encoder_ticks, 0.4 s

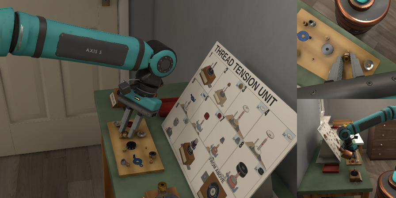R joints -31 7 102 -1 95 -33, 547 289 30, -34 -23 -91, -87 45 21, 20. Camera 664 -533 616, -6 86 -50, 100 8 2
1693,2133,3205,2032,3129,1668,20

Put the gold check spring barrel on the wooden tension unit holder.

1689,2134,3186,2027,3140,1660,17
